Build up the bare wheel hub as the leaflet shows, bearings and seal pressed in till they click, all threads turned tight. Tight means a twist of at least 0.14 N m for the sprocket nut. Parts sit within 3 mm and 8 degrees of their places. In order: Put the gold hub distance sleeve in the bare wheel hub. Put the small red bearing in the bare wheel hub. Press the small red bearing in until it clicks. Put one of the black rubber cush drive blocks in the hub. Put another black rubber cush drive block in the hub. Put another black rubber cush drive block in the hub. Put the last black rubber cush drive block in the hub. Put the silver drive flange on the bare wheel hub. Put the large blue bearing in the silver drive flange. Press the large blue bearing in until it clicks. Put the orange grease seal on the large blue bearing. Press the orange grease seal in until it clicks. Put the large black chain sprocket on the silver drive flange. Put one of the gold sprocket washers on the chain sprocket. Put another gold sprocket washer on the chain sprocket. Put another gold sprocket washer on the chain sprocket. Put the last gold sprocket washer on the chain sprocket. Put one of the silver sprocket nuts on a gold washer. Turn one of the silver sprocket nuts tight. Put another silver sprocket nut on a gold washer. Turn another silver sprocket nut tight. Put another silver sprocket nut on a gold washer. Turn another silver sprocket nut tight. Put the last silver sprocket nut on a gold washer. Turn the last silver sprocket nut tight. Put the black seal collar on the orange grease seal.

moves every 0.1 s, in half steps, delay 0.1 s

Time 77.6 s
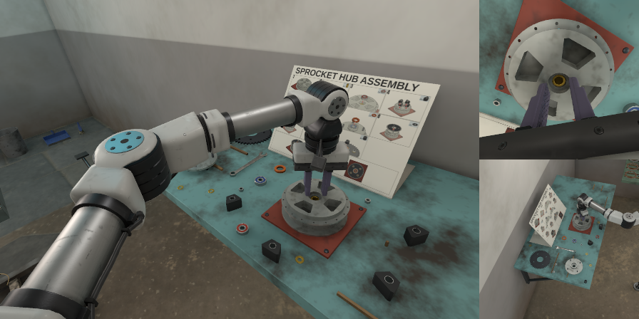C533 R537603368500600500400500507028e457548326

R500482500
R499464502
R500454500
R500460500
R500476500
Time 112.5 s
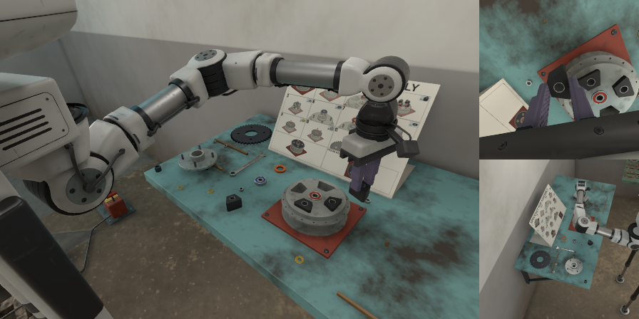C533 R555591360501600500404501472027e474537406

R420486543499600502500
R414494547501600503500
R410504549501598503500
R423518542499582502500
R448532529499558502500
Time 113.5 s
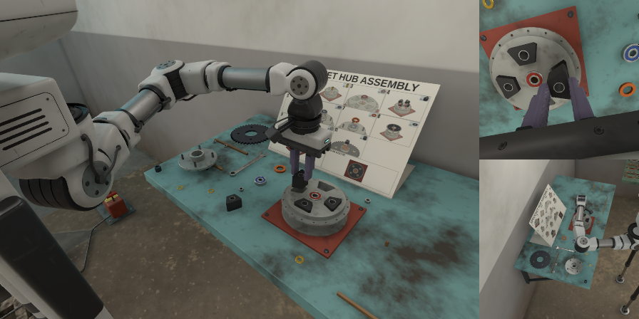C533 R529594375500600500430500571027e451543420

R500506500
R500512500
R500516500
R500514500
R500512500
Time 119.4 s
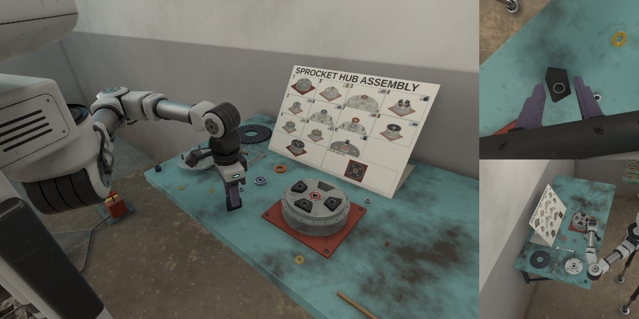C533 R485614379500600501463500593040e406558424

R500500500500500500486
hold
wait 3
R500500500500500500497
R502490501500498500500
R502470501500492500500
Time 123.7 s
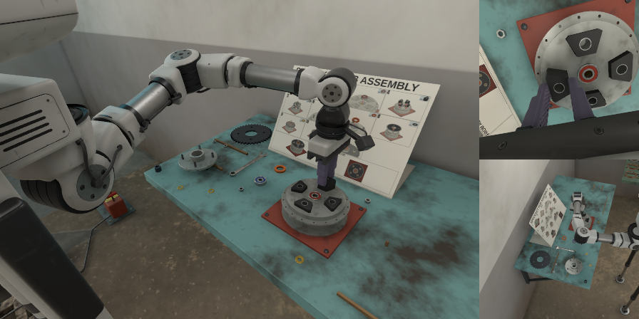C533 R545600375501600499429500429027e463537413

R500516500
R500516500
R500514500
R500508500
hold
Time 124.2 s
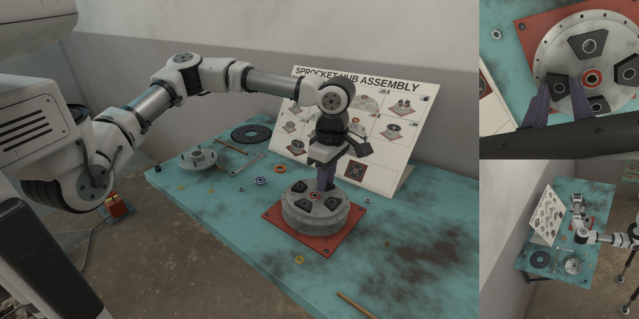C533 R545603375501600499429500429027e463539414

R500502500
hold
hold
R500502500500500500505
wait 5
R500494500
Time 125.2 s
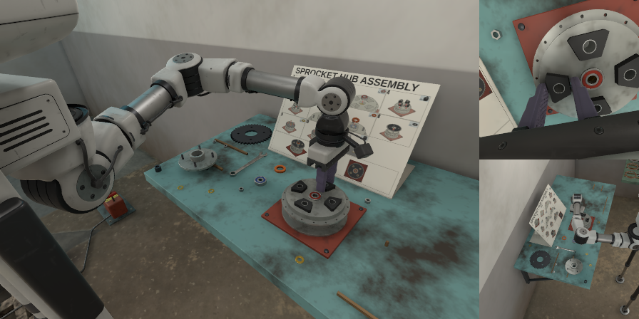C533 R545604375501600499429500429032e463539414

R500484500
R500480500
hold
hold
hold
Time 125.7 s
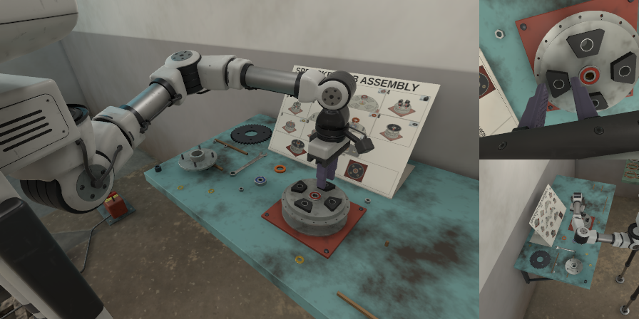C533 R545601375501600499429500429032e463537413

R493478505500500500532
R479456514
R451446533
R424456548
R409472560
R403484562
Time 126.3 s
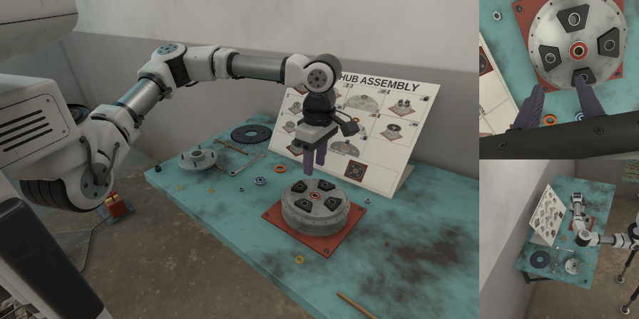C533 R534591382501600500429501429058e447532418

R403494562
R402498563499502502500
R402502563
R402502563
R403502562502500501500
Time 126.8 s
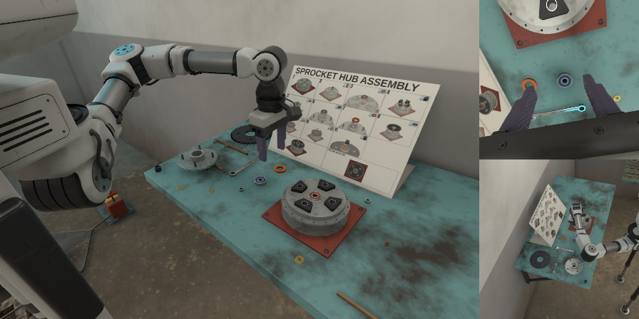C533 R509590398501600499428500430064e418533422

R402502563
R402502563e398520484
R402502563499502502500
R402502563
R404502564
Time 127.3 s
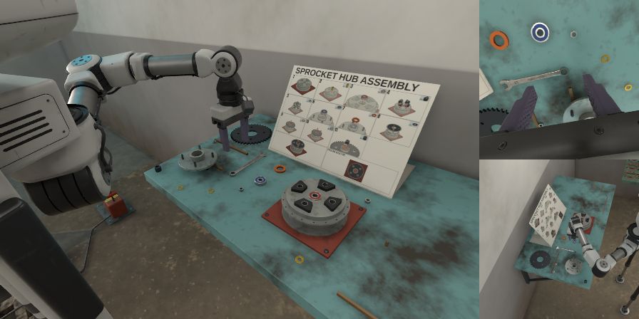C533 R484591415501600500428501431064e391537417

R405506563
R405512563
R407528559
R416542555502502501500
R442552537
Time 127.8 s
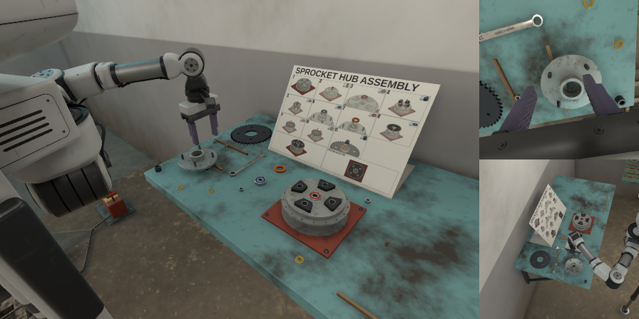C533 R460595430501600500428501431064e371543408

R469550520
R490534506
hold
R500500500500500500500
hold
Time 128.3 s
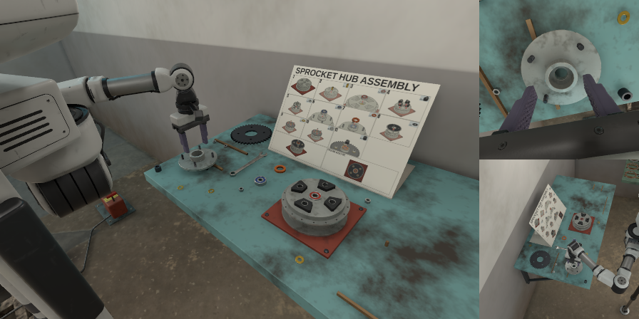C533 R454603434500600501427501431064e368547406

hold
R499522497
R498544495
R498548495
R499534497
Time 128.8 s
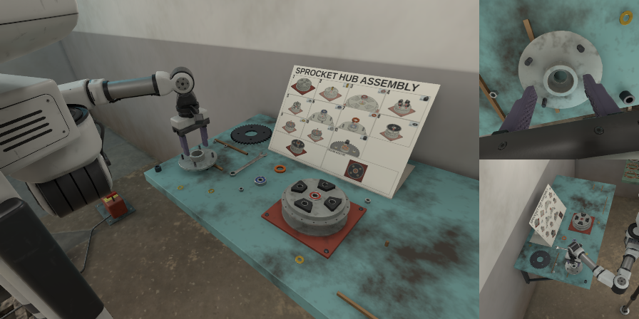C533 R454608434500600500427501432064e368550406

R500518500
hold
hold
hold
R498500499500500500460
R498500499500500500460
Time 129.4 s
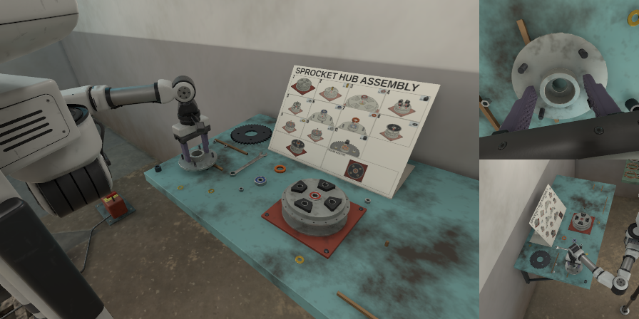C533 R454612434500600501427501431064e367551406

R500500500500500500460
hold
R500500500500500500460
R500500500500500500490
R501488498500500500490
R504466497500500500490
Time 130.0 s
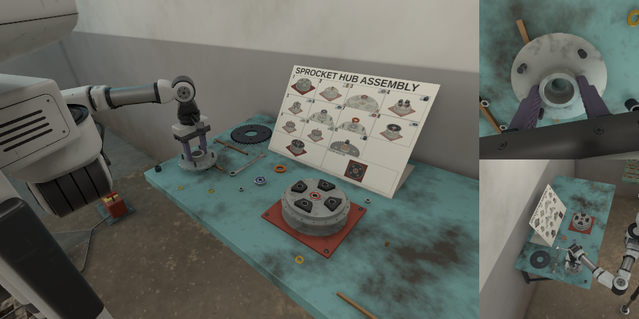C533 R454612434500600501427501431049e367551406

R515444490
R534430475
R554434459
R564448448
R571462445
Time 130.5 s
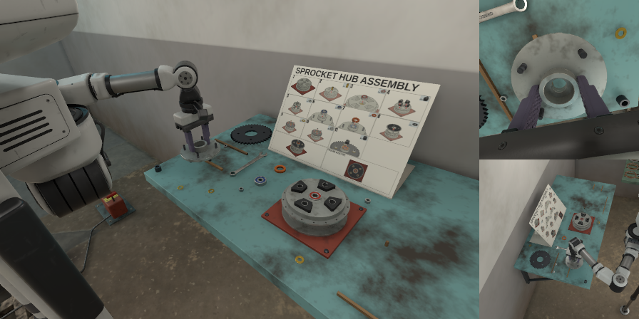C533 R462598427500600501427501431049e374542410

R571472443
R575476440
R575480440
R575480440500498500500
R575480440
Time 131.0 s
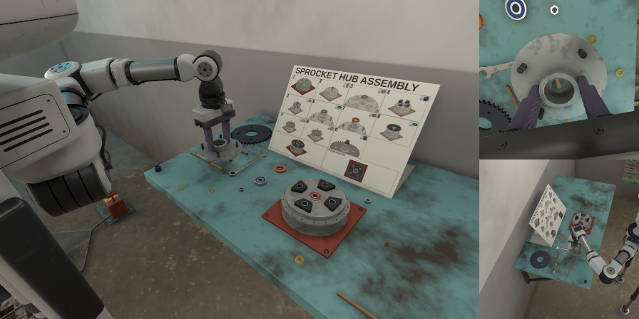C533 R480592412500600500427500431049e392536417

R575480440
R575480440
R575480440
R575480440
R575480440
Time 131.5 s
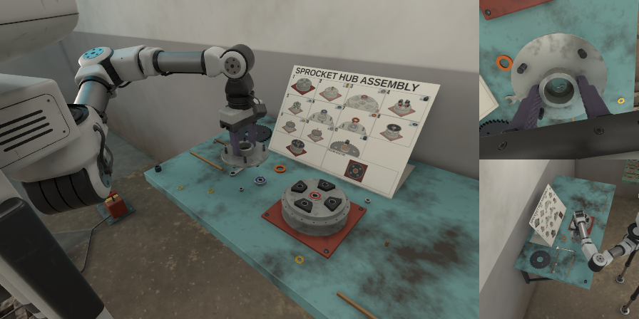C533 R499588397500600500428500431049e415531421

R575480440
R573482440
R574482442
R575484440
R575488440
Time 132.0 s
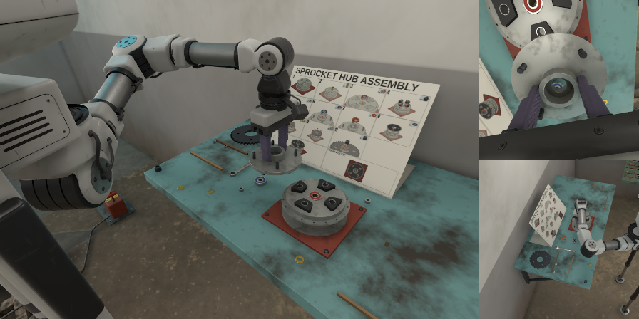C533 R518583382500600500428500431049e438526418

R575498440
R572512441
R560530453
R537544470
R517540486
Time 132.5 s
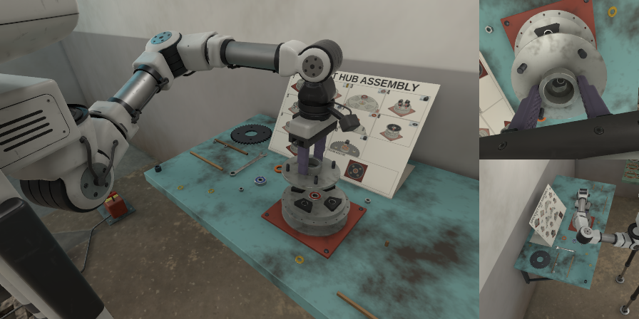C533 R536587368500600500428500431049e458528413

R505520496
hold
hold
hold
hold
R499506502
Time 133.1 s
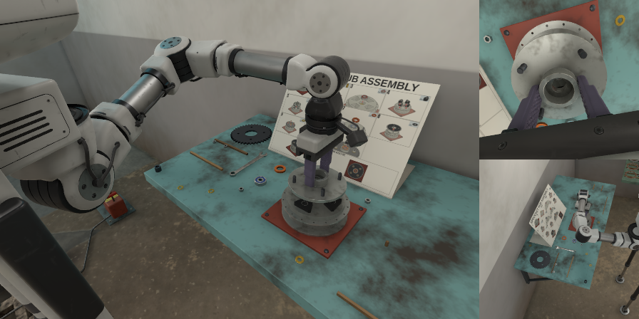C533 R537591367500600500428500431049e459529413

R499514502
R499514502
R500508500
R500504500
R500506500
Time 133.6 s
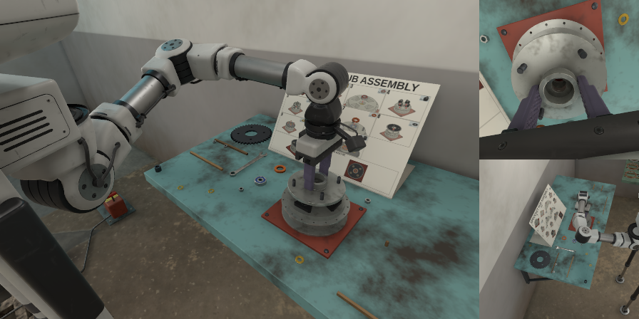C533 R537594367500600500428500431049e459531413

R500510500
R498516499
R498518499
R498516499
R500510500
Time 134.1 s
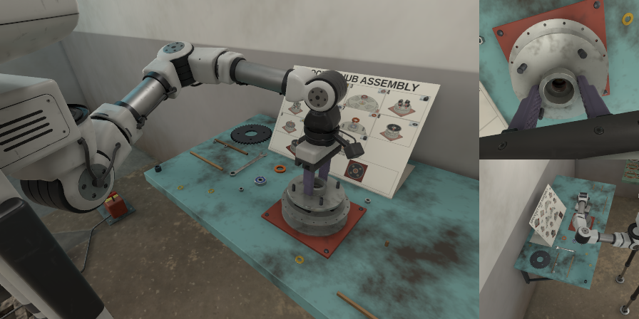C533 R537599367500600500428500431049e459533414

hold
hold
R500502500500500500510
R500502500500500500509
hold
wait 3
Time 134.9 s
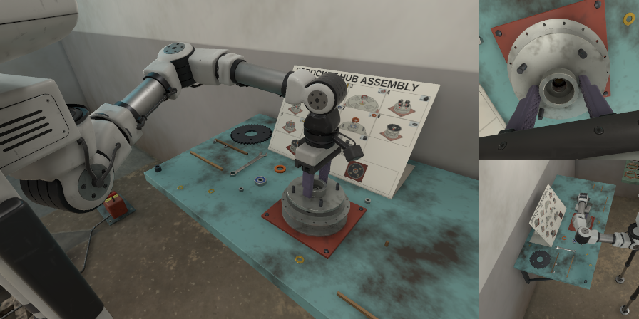C533 R537599367500600500428500431058e459533414

R500494500
R500484500
R502476501
R500474500
R500480500
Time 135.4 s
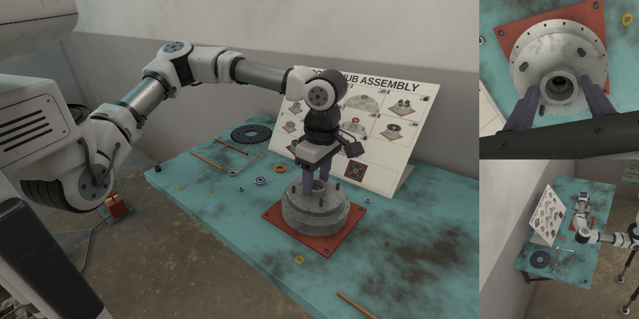C533 R537596367501600500428501431058e459531413

R500490500
hold
hold
R488488514500500500494
R472478531
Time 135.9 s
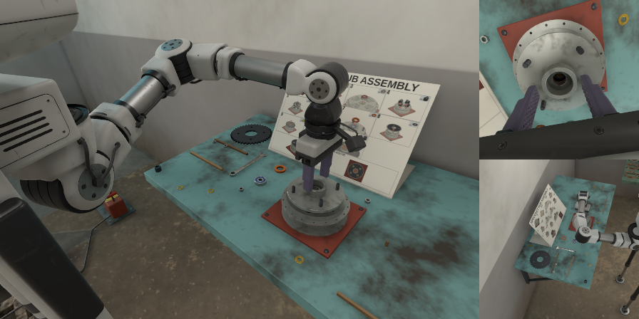C533 R536593368500600500428500431058e458530413

R451484553
R435502570
R427518581e406518531
R426526583e403524528
R429532582
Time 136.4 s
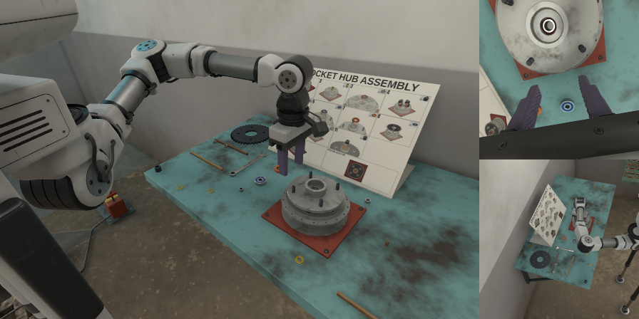C533 R519595387501600500428501431052e437532420

R431538578
R436550572
R444562563
R461564543
R480554521
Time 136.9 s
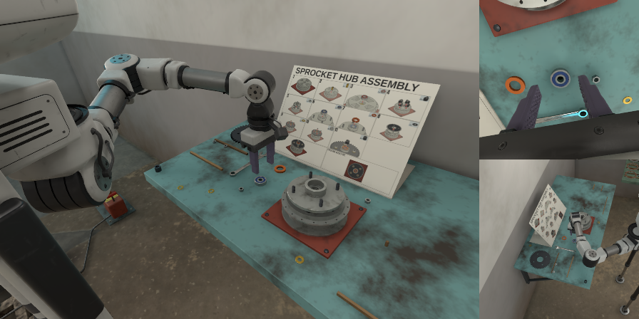C533 R506609403501600500428501431052e418539423

R494532506
hold
R500502500
hold
R500500500
R500508500500502500500
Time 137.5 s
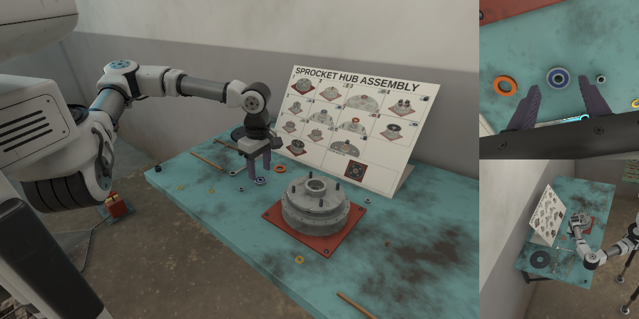C533 R505612403500600500428501431052e418541424

R502524501
R503534499
R503530499
R500520500
hold
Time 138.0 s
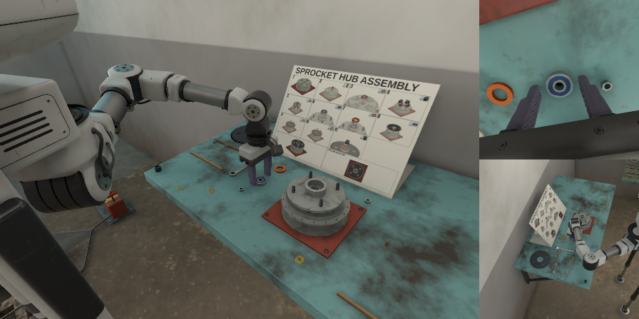C533 R505618403500600500427500431052e419544424

hold
hold
R500500500500500500460
R500500500500500500460
R500500500500500500460
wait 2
R500500500500500500460
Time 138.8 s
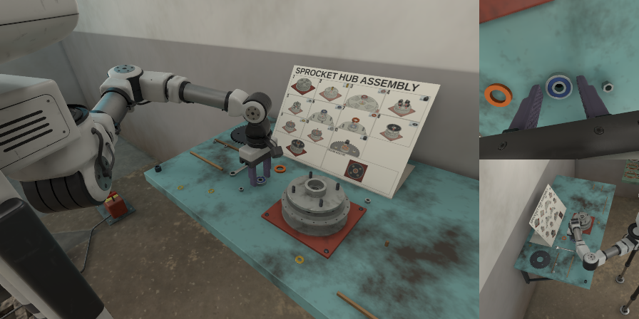C533 R505618403500600500427501431036e419545424

hold
hold
R500488500
R501470498
R506444492
R517424482
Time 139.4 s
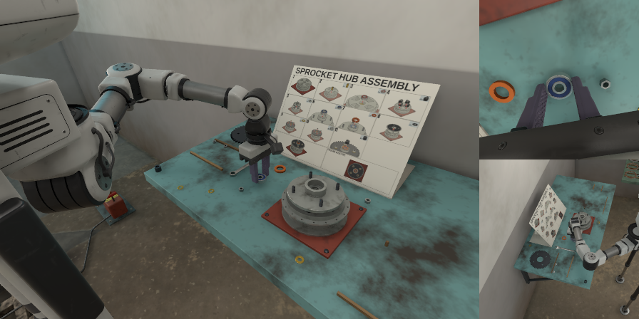C533 R506610402501600500427501431035e419542424

R531414467
R545420449
R556434437
R563448429
R566458424
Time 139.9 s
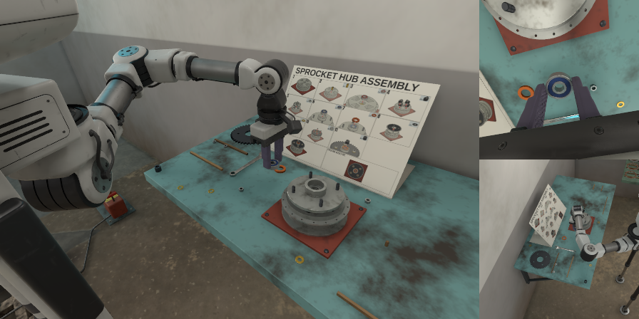C533 R517594390500600500427500431035e433532421

R568466423
R569474422
R569482422
R559496432501500498500
R541516454
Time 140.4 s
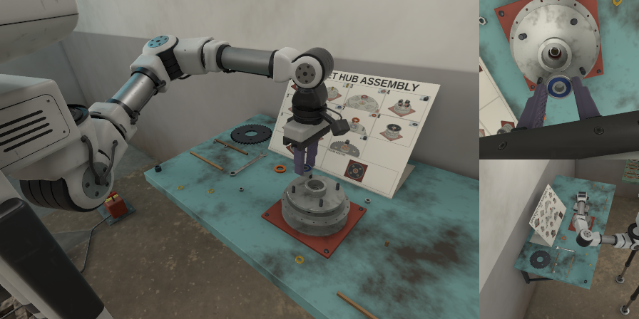C533 R534588370500600500427500432035e455528414

R521524477
hold
R501504498
hold
hold
R499506502
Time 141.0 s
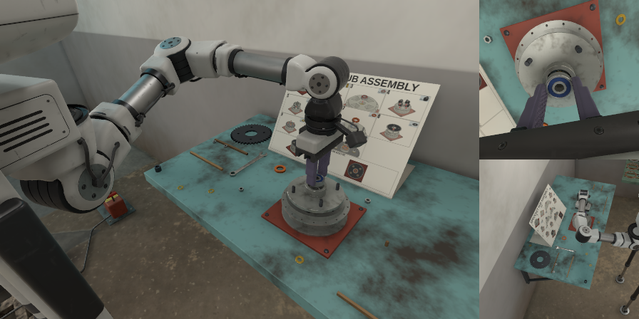C533 R537591367501600501427501431035e459529413

R499510502500498500500
R499510502500488500500
R500508500500476500500
R500508500500470500500
R500508500500470500500
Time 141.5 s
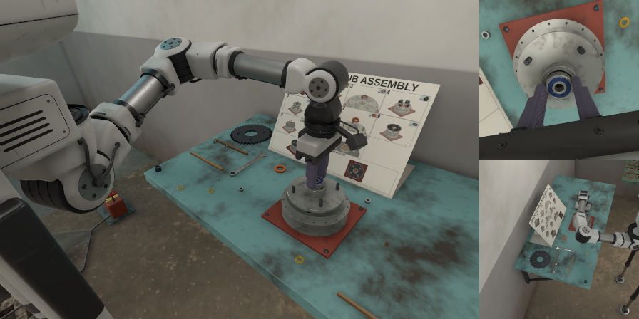C533 R537594367501600500435501424035e459530413

R500510500500482500500
R500510500
R500508500
hold
hold
R500502500500500500510
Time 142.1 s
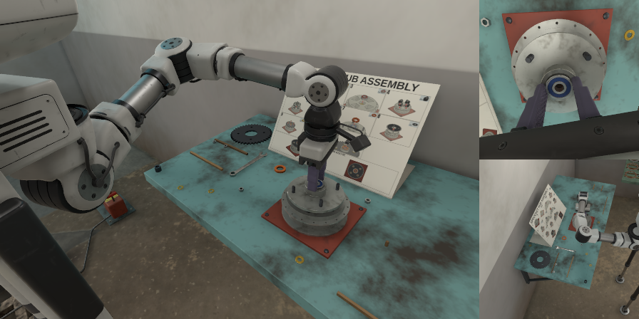C533 R537595367500600500444500417035e459530413

R500502500500500500509
hold
hold
R500500500
R500494500
R500492500
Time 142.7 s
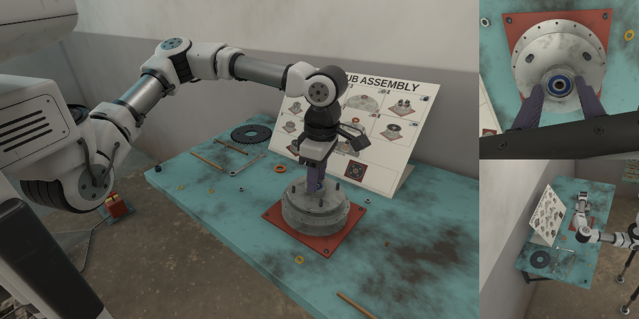C533 R537595367500600500444500417044e459530413

R500492500
hold
R500500500
hold
R500500500500500500463
hold
R500500500
hold
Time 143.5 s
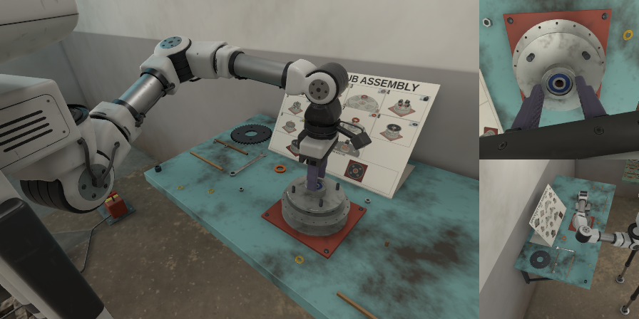C533 R537594367501600500444500417044e459529413

hold
hold
hold
hold
R500502500
R500508500
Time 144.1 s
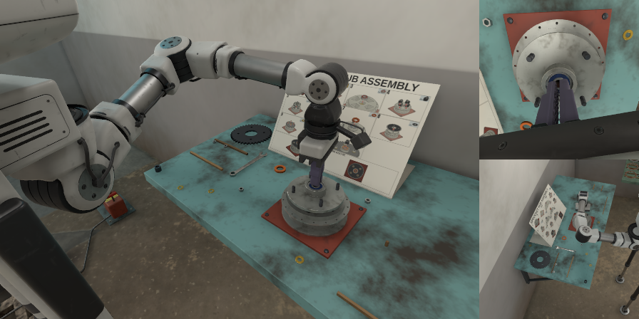C533 R537594367501600500444500417004e459529413

R498514499
R499516497
R500516500
R500518500
R500524500
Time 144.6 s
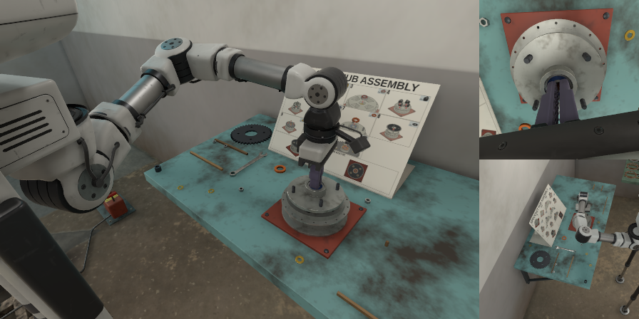C533 R537596367501600500444501417004e459530413

R500530500
R502532501
hold
R502534501
hold
